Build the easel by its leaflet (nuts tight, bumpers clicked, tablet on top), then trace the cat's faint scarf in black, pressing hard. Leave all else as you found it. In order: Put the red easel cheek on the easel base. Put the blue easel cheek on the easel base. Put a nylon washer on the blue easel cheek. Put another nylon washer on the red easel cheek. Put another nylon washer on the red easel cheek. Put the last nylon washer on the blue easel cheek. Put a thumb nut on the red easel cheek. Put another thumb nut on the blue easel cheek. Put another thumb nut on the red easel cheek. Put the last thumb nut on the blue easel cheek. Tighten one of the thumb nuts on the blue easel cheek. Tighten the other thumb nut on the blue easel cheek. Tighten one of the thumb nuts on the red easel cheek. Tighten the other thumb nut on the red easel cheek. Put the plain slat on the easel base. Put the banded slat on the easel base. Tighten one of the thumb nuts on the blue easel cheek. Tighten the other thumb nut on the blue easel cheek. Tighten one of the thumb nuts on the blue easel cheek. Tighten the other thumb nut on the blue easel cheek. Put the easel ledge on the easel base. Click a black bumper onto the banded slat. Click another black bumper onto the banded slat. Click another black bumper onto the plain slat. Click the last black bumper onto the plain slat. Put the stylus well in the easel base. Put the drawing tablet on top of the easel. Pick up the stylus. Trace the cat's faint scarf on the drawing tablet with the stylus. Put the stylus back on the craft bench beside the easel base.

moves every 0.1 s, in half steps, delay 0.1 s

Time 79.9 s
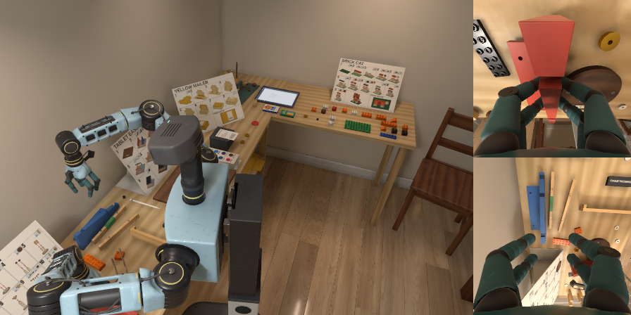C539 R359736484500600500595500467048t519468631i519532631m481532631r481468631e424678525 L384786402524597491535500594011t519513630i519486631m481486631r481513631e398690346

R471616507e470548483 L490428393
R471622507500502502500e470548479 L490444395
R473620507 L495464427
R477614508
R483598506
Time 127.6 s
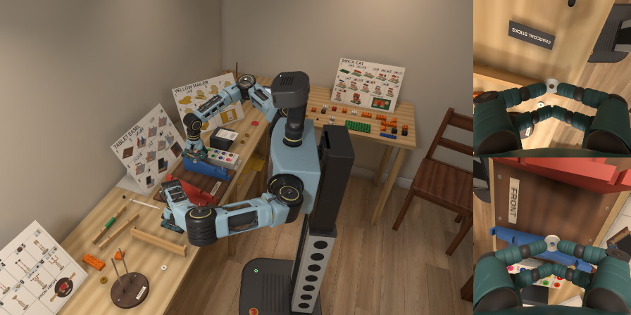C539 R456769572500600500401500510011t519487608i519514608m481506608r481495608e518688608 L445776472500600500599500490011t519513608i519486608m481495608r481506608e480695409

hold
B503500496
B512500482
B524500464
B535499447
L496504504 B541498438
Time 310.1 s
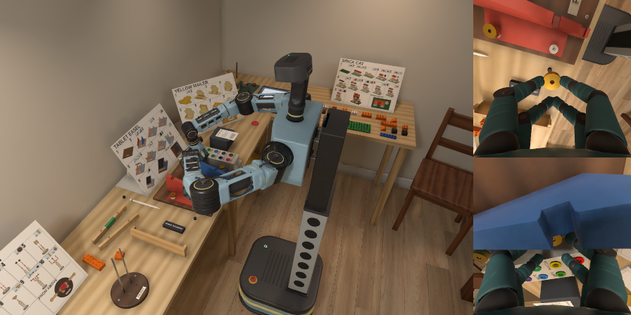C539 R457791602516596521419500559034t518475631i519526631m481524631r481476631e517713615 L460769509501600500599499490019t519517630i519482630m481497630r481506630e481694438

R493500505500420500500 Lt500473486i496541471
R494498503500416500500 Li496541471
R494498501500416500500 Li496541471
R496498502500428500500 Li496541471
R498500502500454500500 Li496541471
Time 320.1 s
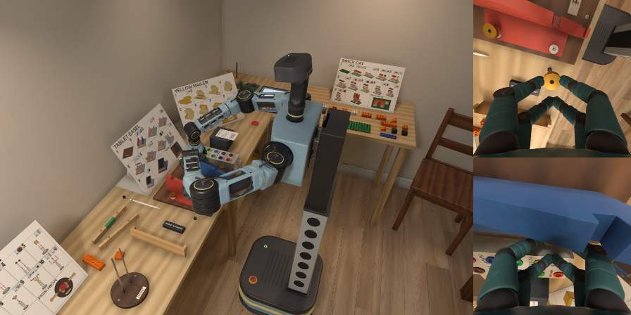C539 R455791604508597525405500530019t517482630i519517631m481505630r481495630e518713617 L460769509501600500599499490019t520517630i519482630m481497630r481506630e481694438

R505496494500538502500 Li498540473
R505496492500528502500 Li498540473
R503496492500520500500e497496490 Li498540473
R501496492498516500500 Li498540473
R501496492498516500500 Li498540473
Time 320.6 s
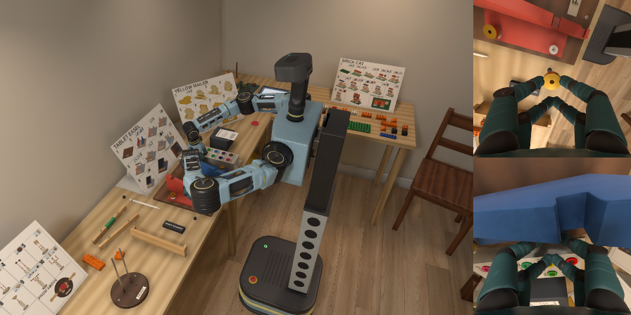C539 R457791604514596523414500552017t517482630i519516630m481505630r481495630e518714616 L460769509501600500599499490019t520517630i519482630m481497630r481506630e481694438

R501496492498516502500 Li498540473
R501496490500522502500 Li498540473
R499496486500530502500t502528485i499461472 Li498540473
R497496486500528502500i499462473 Li498540473
Ri499462473 Li498540473
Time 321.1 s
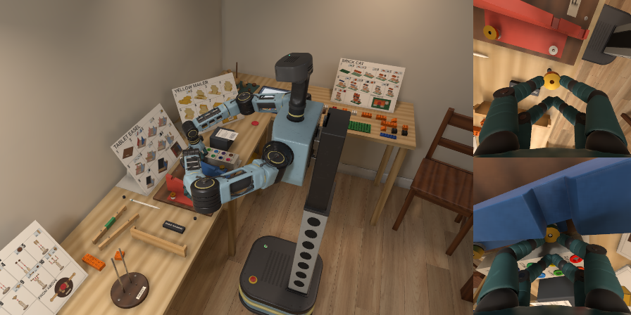C539 R458791604517596521422500563014t517483630i519513630m481505630r481495630e517714615 L461769509500600500599500489019t520517630i519482630m481497630r481506630e481694438

R495496487498508502500 Li498540473
Li498540473
Li498540473
Li498540473
R500498496500500500500 Li498540473
Li498540473
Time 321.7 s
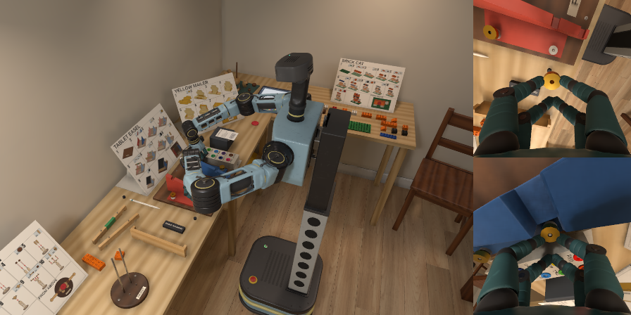C539 R458791604519596519428500569014t517483630i519513630m481505630r481495630e517715615 L461769509500600500599500490019t520517630i519482630m481497630r481506630e481694438

Li498540473
Li498540473
Li498540473
Rt501520489i500471479m500467474r500533474 Li498540473
R490498483498498504500t501507496i500487493m500486491r500515491 Li498540473
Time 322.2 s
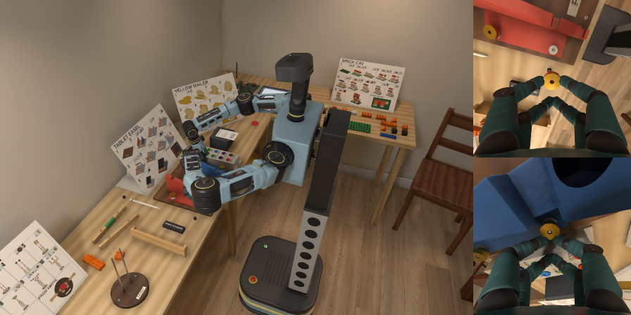C539 R459791605520596520428500569004t517488628i519508629m481504629r481495630e518715615 L461769509500600500599500490019t520517630i519482630m481497630r481506630e481694438

R486496479496496504500t501498500i500501500m500502500r500498500 Li498540473
R484496478496494504500t501496500i500503500m500505500r500496500 Lt499472485i499540473
R486496479496492504500t501496500i500504500m500507500r500494500 Li499540473
R489498485498492502500t501489501i500510500m500520501r500481501 Li499540473
R495496491500494502500t501489501i500511500 Li499540473
R502498498500494500500t501488501i500511500 Li499540473
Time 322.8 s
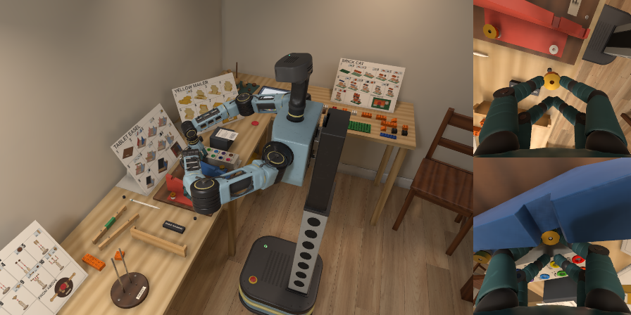C539 R456791602518597519425501566028t518476630i519520630m481517630r481482631e517715614 L460769509501600500599499490019t519517630i519482630m481497630r481506630e481694438

R506498503500494500500t501498501i500505501 Li499540473
R506496503500494500500t500504500 Li499540473
R502492502500494502500t500506500i500499500 Li499540473
R502484502500492502500i500499500 Li499540473
R502472502500490500500r500501500 Li498540473
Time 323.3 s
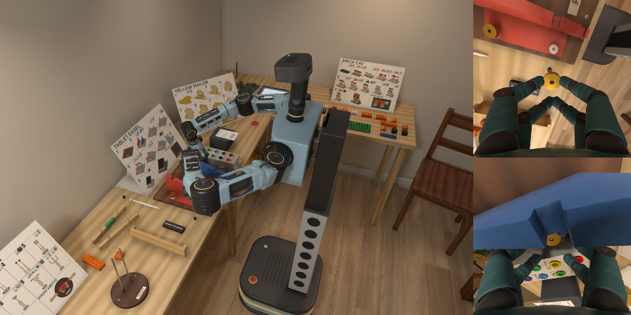C539 R456790603516597520422500563037t518473631i519527631m481526631r481473631e517714615 L460769509501600500599499490019t519517630i519482630m481497630r481506630e481694438

R502460502500486500500 Li498540473
R502450502500486500500 Li498540473
R502458502500488500500 Li498540473
Li498540473
Li498540473
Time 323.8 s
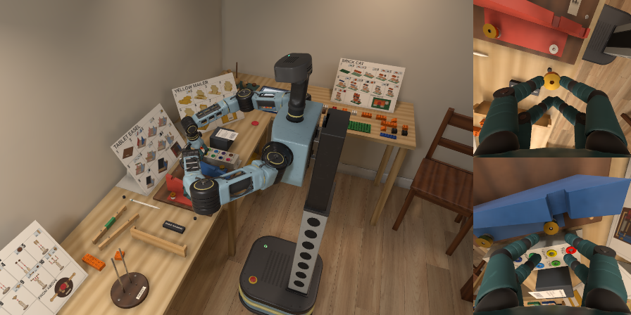C539 R456782603514597522417500556036t518474631i519526631m481527631r481474631e518710618 L460769509501600500599499490019t519517630i519482630m481497630r481506630e481694438

Li498540473
Li498540473
Li498540473
Li498540473
Li498540473
R504498502 Li498540473
Li498540473
Li498540473
Li498540473
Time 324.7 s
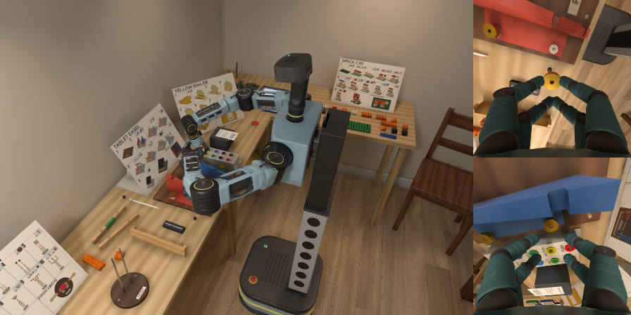C539 R456782603514597522417500555036t518474631i519526631m481527631r481474631e518710618 L460769509501600500599499490019t519517630i519482630m481497630r481506630e481694438

Li498540473
Li498540473
Li498540473
R514494497500494500500t500501500i500497500m500498500r500503499 Li498540473
R537482488500480500500t500505499i500492498m500493499r500509498 Li498540473
R564470478500462500500t500501500i500499500m500499500r500501500e529474557 Li498540473
R590466467498440500500r500498500e539466570 Li498540473
R606472462498424500500 Li498540473
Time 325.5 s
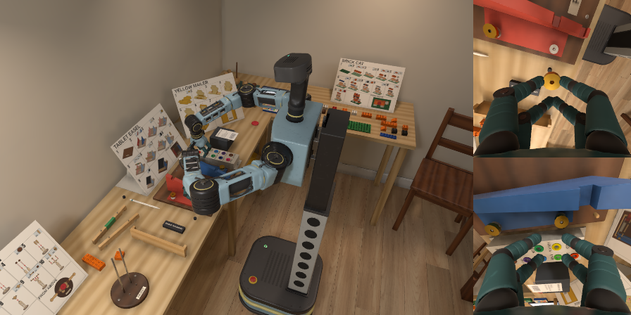C539 R462779601511597524410499544030t518476631i519522630m481523630r481478631e520708623 L460769509501600500599499490019t519517630i519482630m481497630r481506630e481694438

R617478459498416498500 Li498540473
R610492461500422498500 Li498540473
R592514467500442496500i500501500 Li498540473
R567528474500462496500 Li498540473
R538524486 Li498540473
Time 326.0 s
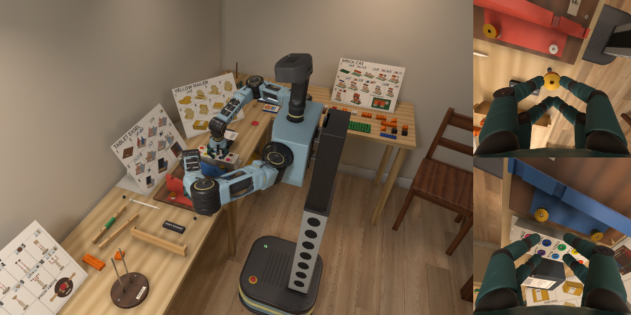C539 R483777593497596526400499492033t518475631i519525631m481525631r481475631e530703636 L460769509501600500599499490019t519517630i519482630m481497630r481506630e481694438

R517512494 Li498540473
Li498540473
R504500498498500500500 Li498540473
R504500500 Li498540473
Li498540473
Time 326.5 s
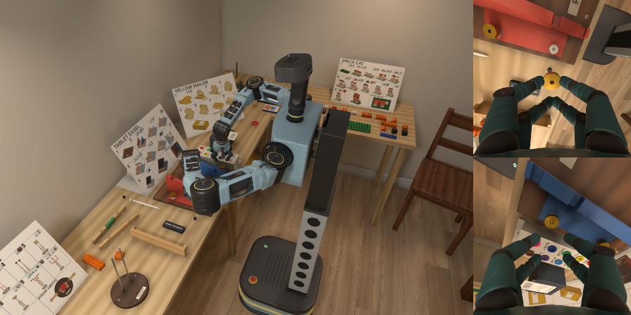C539 R486780591497597526401500487033t518475631i519525631m481525631r481475631e531705637 L460769509501600500599499490019t519517630i519482630m481497630r481506630e481694438

Li498540473
Li498540473
Li498540473
Li498540473
R502510500 Li498540473
R502526500 Li497540473
R502538498e493512491 Li497540473
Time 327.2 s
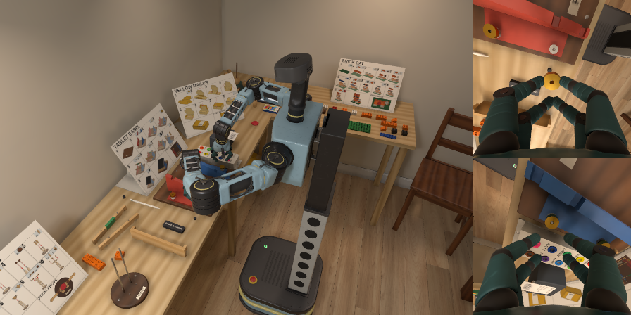C539 R486781592497597525401500487033t518475631i519525631m481525631r481475631e531706637 L460769509501600500599499490019t519517630i519482630m481497630r481506630e481694438

R502544500 Li497540473
R502540500 Li497540473
R504536500 Li497540473
R502526500 Li497540473
R502518500 Li497540473
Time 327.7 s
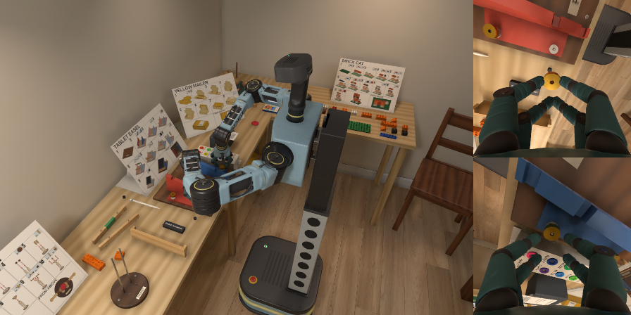C539 R486790591497597525401500487033t518475631i519525631m481525631r481475631e530709635 L460769509501600500599499490019t519517630i519482630m481497630r481506630e481694438

Li497540473
Li497540473
Li497540473
Li497540473
R502500500 Li497540473
Li497540473
Li497540474
Rt500503500i500497500m500497500r500503500 Li497540474
Rt500505500i500495500m500496500r500504500 Li497540473
R502498500500502500500m500496500r500504500 Li497540473
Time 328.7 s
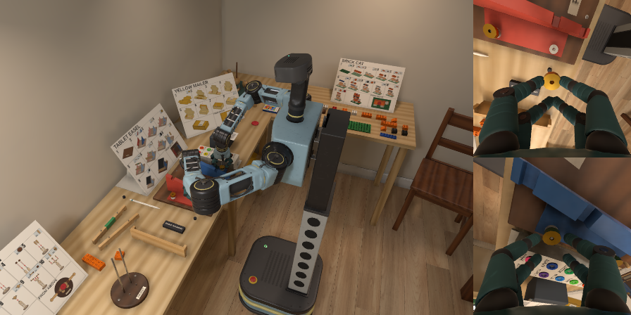C539 R486791591497597525401500487031t518477631i519524631m481524631r481476631e530710635 L460769509501600500599499490019t519517630i519482630m481497630r481506630e481694438

Rt500505500i500495500m500496500r500504500 Li497540473
R502498500500504500500t500499500i500495500m500496500r500504500 Li497540473
Rt500499500i500495500m500496500r500504500 Li497540473
Ri500501500m500496501r500504501 Li497540473
R504500502500502500500i500501500m500496501r500504501 Li497540473
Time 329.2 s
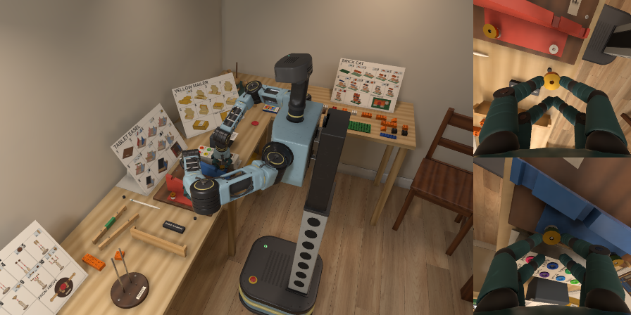C539 R486791591497597525401500489025t518478631i519519631m481518631r481482631e530710635 L460769509501600500599499490019t519517630i519482630m481497630r481506630e481694438

R504500502500504500500m500496500r500504500 Li497540473
Rm500494500r500506500 Li497540473
Rm500494500r500506500 Li497540473
R502498500500502500500m500495500r500505500 Li497540473
Rm500494500r500506500 Li497540473
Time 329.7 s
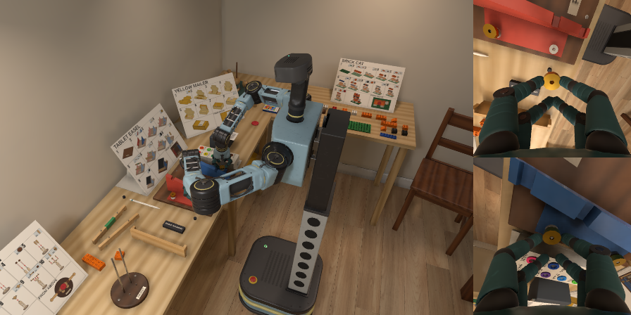C539 R486791592498597525400500491026t518478631i519520631m481512631r481488631e530710635 L460769509501600500599499490019t519517630i519482630m481497630r481506630e481694438

R502498500500502500500m500494500r500506500 Li497540473
R502500500t500504499i500494498m500495498r500505498 Li497540473
Rt500516494i500475490m500479488r500521488 Li497540473
Rt500501500i500498500m500497499r500503499 Li497540473
Rt500512496i500481493m500481490r500519490 Li497540473
Rt500523490i500466481m500467477r500533477 Li497540473
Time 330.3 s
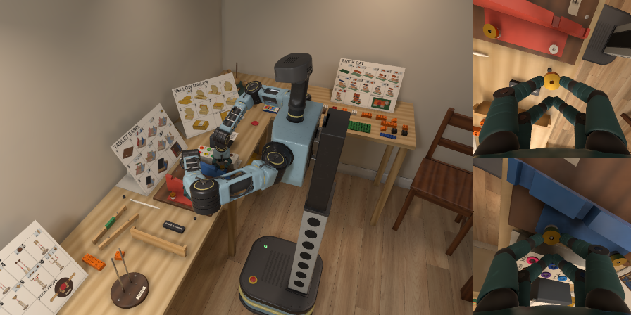C539 R486791592498597525400501492021t518481631i519518631m481505631r481495631e530710635 L460769509501600500599499490019t519517630i519482630m481497630r481506630e481694438

R504498500500506500500t500530484i500458471m500460465r500540465 Li497540473
R504498498500518500500 Li497540473
R506498499500532500500i500458471m500460466r500540466 Li497540473
R506498497500538500500 Li497540473
R506498497500536502500 Li496540473
R506498499500524500500 Li496540474
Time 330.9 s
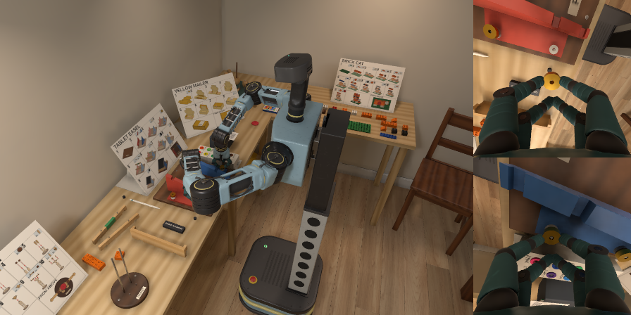C539 R487791592503597526400501508019t518482630i519517631m481505631r481495631e529711634 L460769509501600500599499490019t519517630i519482630m481497630r481506630e481694438

Li496540474
R502498500500506500500 Li496540473
Li496540473
Li496540473
Li496540473
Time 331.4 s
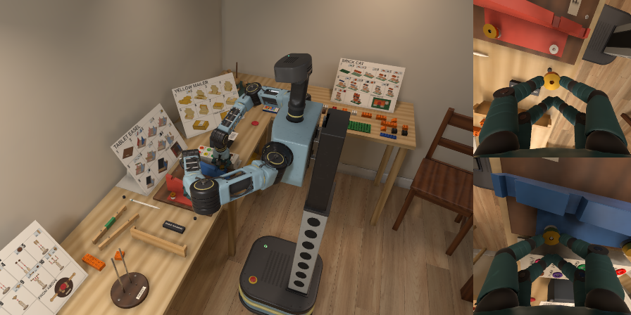C539 R487791591504597525401500516019t517482630i519517631m481505631r481495631e529712634 L460769509501600500599499490019t519517630i519482630m481497630r481506630e481694438

R504498498500512500500 Li496540474
R504498498500526500500 Li496540474
R506498497500536500500 Li496540473
R505498494500540500500e495502493 Li496540473
R505498492500532500500 Li496540473
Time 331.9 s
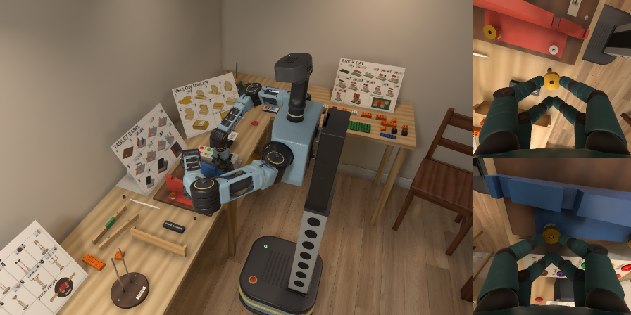C539 R488791592508597525404500530017t518482630i519516630m481505631r481495631e529713634 L460769509501600500599499490019t519517630i519482630m481497630r481506630e481694438

Li496540474
Li496540474
Li496540473
Ri499460472 Li496540473
Ri499460472 Li496540473
R499498490498506500500t502527486i499460472 Li496540474
R500496484498518502500i498460472 Li496540474
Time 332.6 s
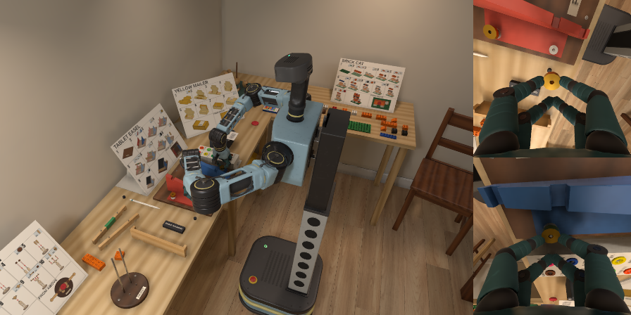C539 R489791592511596524408500540017t517482630i519515630m481505631r481495631e529712634 L460769509501600500599499490019t519517630i519482630m481497630r481506630e481694438

R502496478498532502500i498460472 Li496540473
R502496478498540502500i498460472 Li496540473
R502496478498538500500 Li496540474
R500496480498526500500 Li496540474
Li496540474
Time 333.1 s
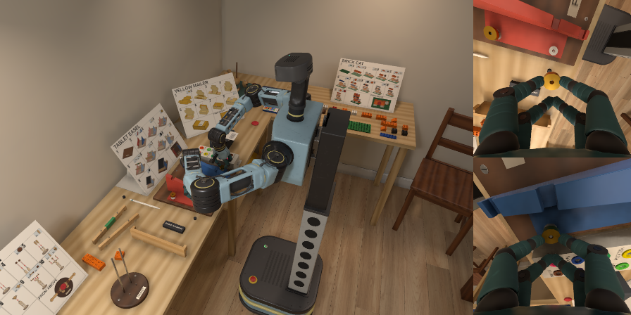C539 R490791592516596521419500558017t517482630i519516630m481505631r481495631e529714633 L461769510500600500599500489019t519517630i519482630m481497630r481506630e481694438

Li496540473
Li496540473
R492496481498500502500 Li496540473
Li496540474
R494496479498508502500 Li496540474
R494496479498518502500 Li496540474
